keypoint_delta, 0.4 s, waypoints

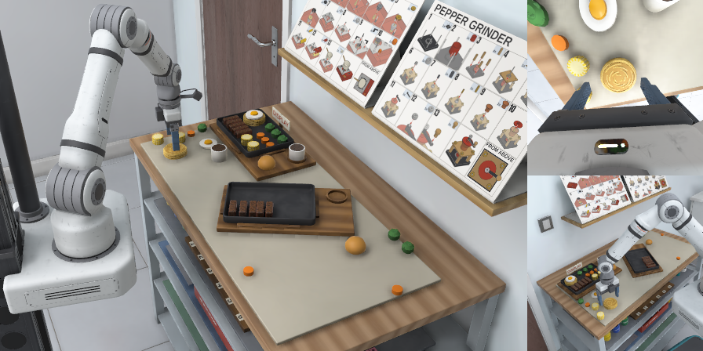R -283 1055 1791, 0 100 1, 29 1 -96, 92. Base. Camera 1968, 0 55 83, 100 0 0

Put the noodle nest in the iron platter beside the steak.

R505530495507501476493499522 B500500500
